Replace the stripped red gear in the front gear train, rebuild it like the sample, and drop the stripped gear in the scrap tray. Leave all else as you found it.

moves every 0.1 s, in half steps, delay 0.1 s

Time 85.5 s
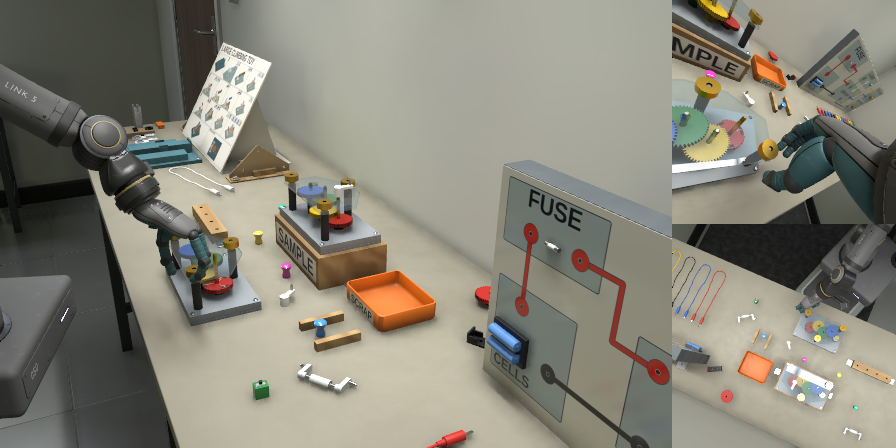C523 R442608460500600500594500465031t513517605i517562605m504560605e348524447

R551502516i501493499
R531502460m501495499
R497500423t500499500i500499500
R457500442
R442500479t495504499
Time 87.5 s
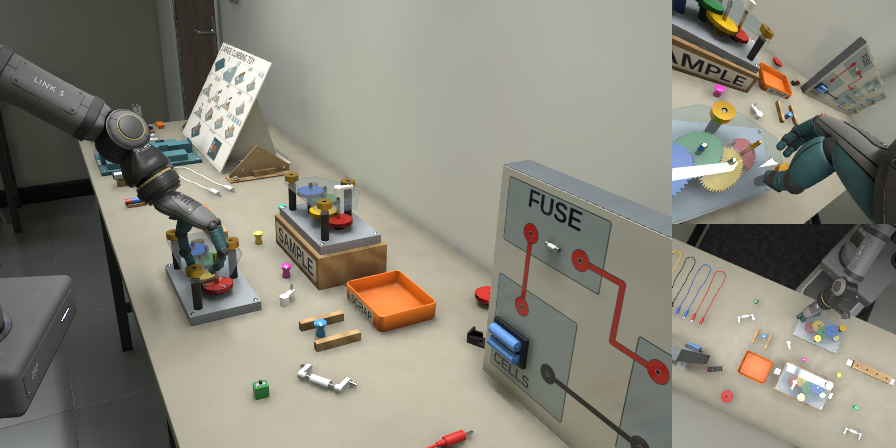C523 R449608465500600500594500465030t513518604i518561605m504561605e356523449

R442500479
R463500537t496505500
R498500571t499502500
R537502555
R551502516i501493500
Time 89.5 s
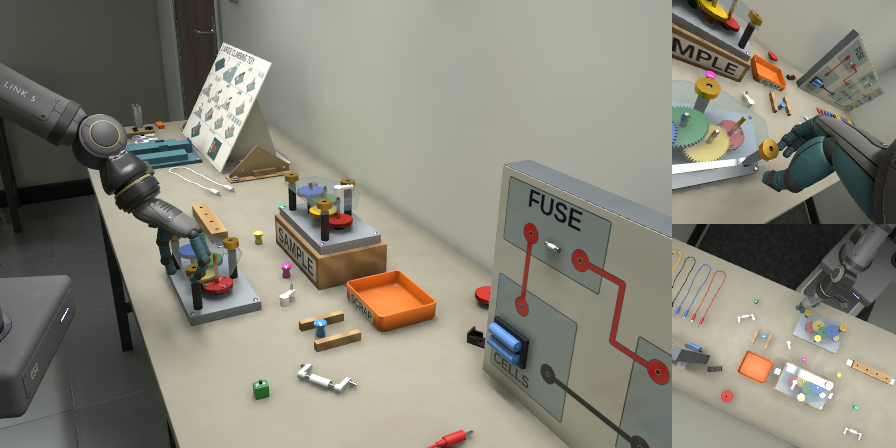C523 R442608460500600500594500465031t513518605i518562606m503561605e347524449

R551502516i501493499m500498500
R530500458m501494499
R496500422i500499500m501498500
R457500442
R442500479i500501500
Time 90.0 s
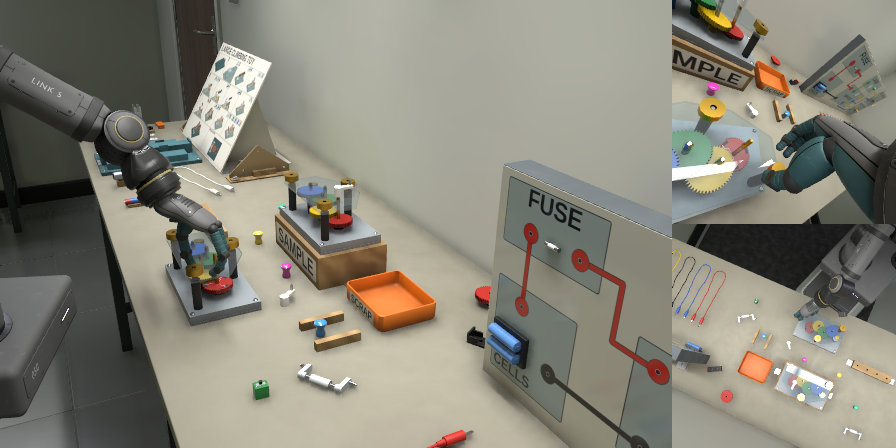C523 R448608462500600500594500465033t518515605i518560605m503560605e354523449

R465500539
R498500571
R537500555i500498500
R551502516i500493499m500498499
R531500460i500497500
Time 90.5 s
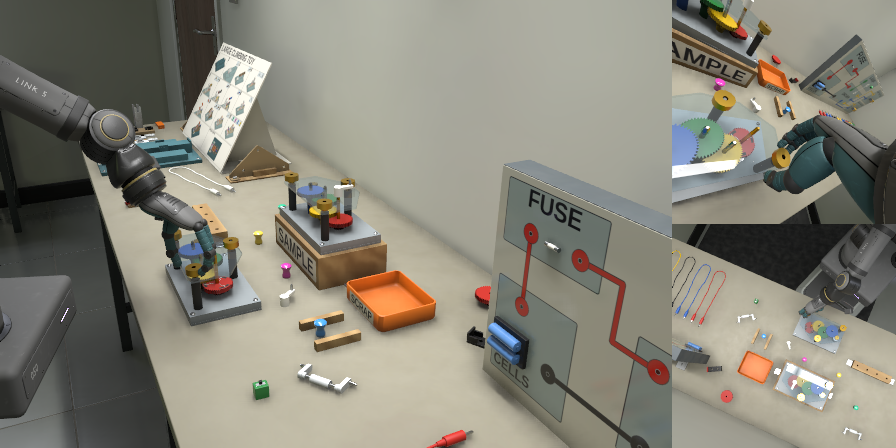C523 R444607466500600500594500465033t512518604i518563605m503565607e351523450

R497500423i500499500
R457500442
R442500479
R463500537
R498500571
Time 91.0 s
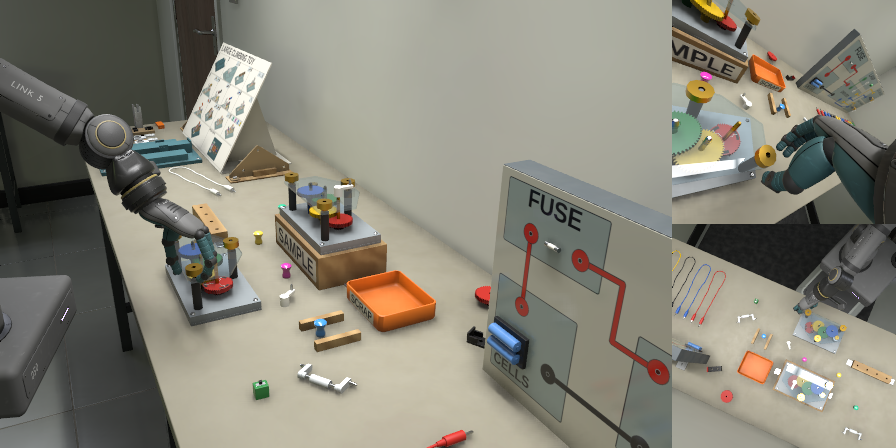C523 R444608458500600500594500465031t513517604i518560605m504561605e348524450

R536502554i500498500
R551502516i501493500
R530502458
R497500423i500499500
R459500440
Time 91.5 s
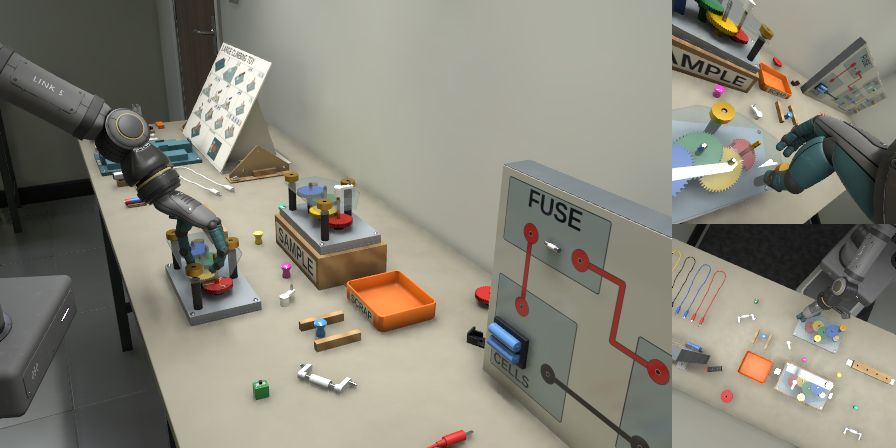C523 R449608465500600500594500465029t512518604i518560606m504561605e355523450

R441500474i500501500
R452500502t499504500
R470500505t500501500
R489500499
Ri500498499
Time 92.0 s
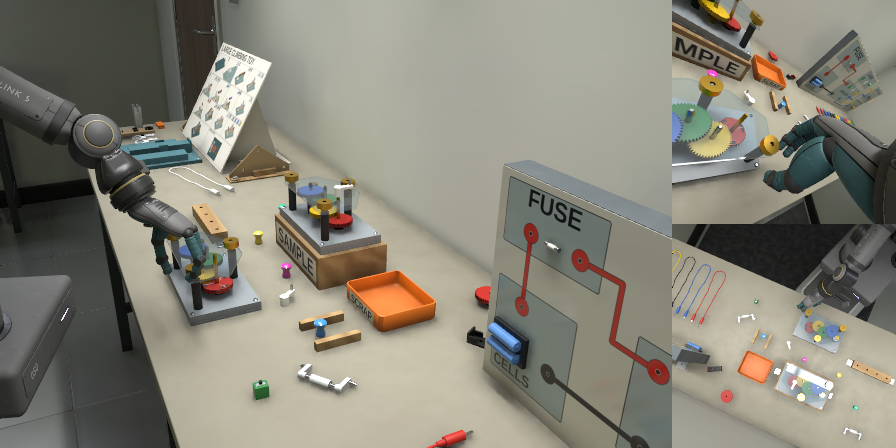C523 R441607459500600500594500465030t512518604i518562606m504561605e345524450

hold
hold
hold
R510500536i500498500
R525500563
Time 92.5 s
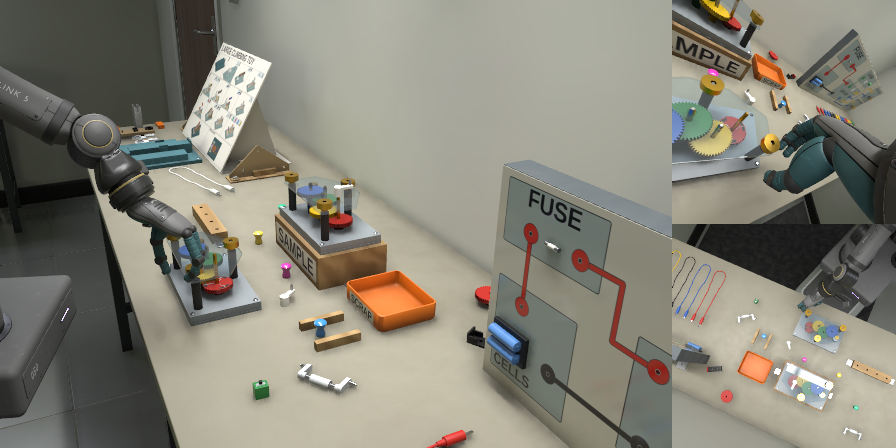C523 R441608459500600500594500465030t512518604i518562605m504561605e345525450

R547500557
R551502519i501490499
R524502479i500497499m500495499
R489502462i500501500m500499500
R472502471
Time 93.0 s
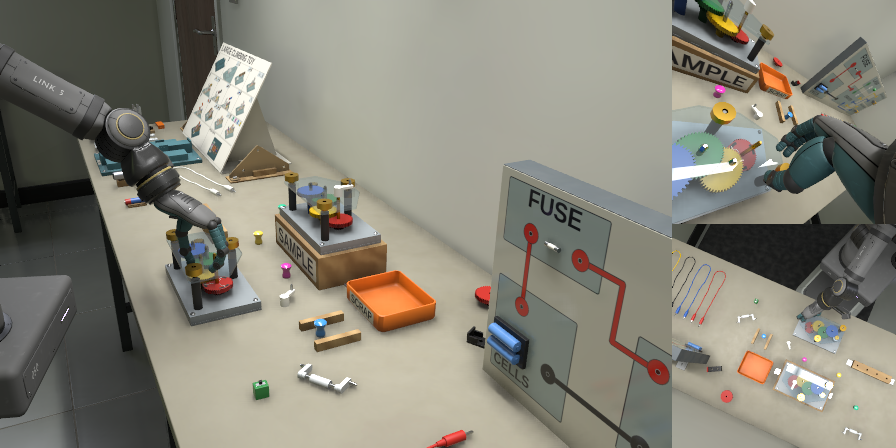C523 R449608465500600500594500465029t512518604i518559605m504561605e355523450

R479502481
hold
Rt500502500i500498500m500497500
Rt500504500i500495500m500495500
Rm500495500
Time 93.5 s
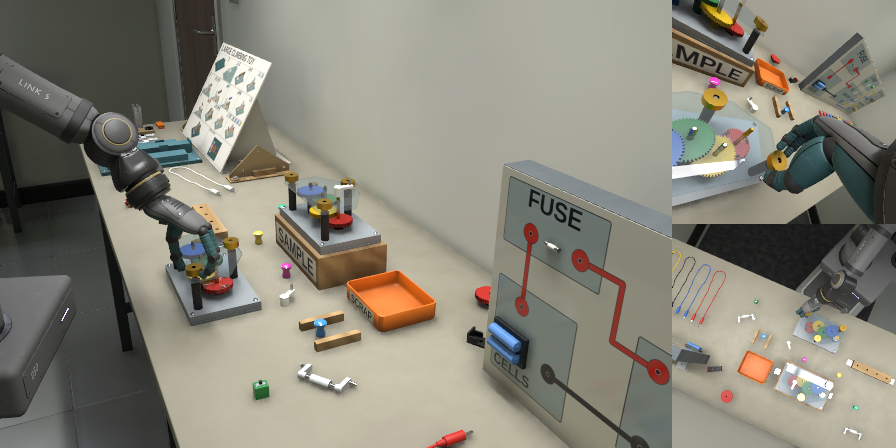C523 R445608462500600500594500465029t513518604i518561605m503560605e351524451

Rt500504500i500495500m500495500
Rt500504500i500495500m500495500
Rt500499500i499500500m500495500
Rt500501500i500499500m500499500
Rt501507499i500496499m500499499
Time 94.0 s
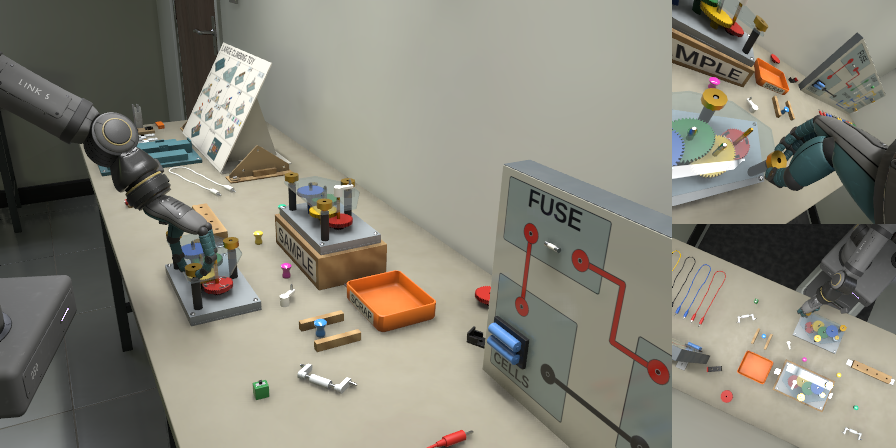C523 R445608462500600500594500465020t513521605i518555606m503553606e351524451

Rt501513497i500492498m500498498
Rt501510497i500494498
R497496497t500510498i500493498m500496499
R497478497i500492498
R494456500t500510498
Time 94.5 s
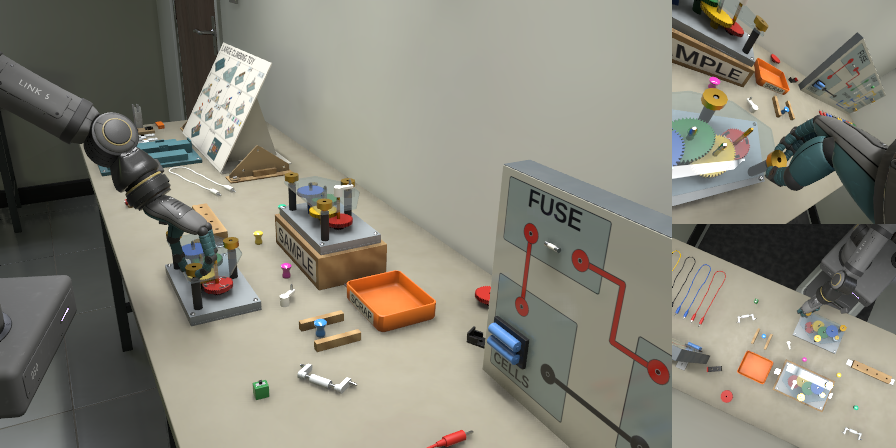C523 R445608462500600500594500465018t513523604i518555605m503553605e351524451

R482434519500496500500t501511497
R463426540500494500500
R441438569500490500500
R426462588500490500500t502513496i499491497m500496498
R418490600500488500500t502514496m500495498
